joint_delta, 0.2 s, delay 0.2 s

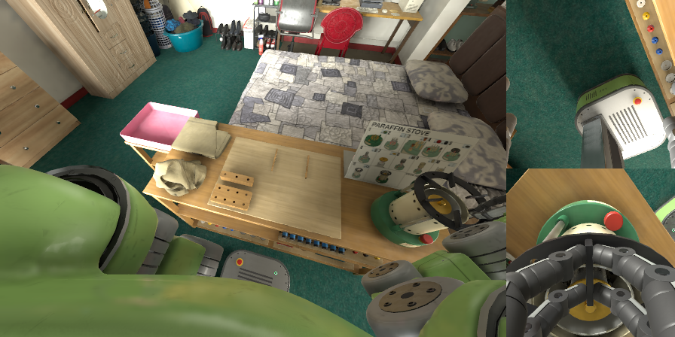R joints 51 29 68 14 120 148 -71, 420 -616 276, -1 2 -100, -77 64 2, 0, tips 19 -8 146, 18 7 146, -18 6 146, -18 -9 146. L joints 90 -19 37 93 56 -142 116, 84 526 50, 0 0 -100, 87 -50 0, 126, tips 18 74 147, 18 -74 147, -18 -74 147, -18 74 147. Torso joints 752. Base. Camera 99 16 784, 51 14 -85, 26 -97 0

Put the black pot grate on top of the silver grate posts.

R502487481522519486512501t500531480i500456466m500458467r500540470 L500501499499500501499500 B500500500
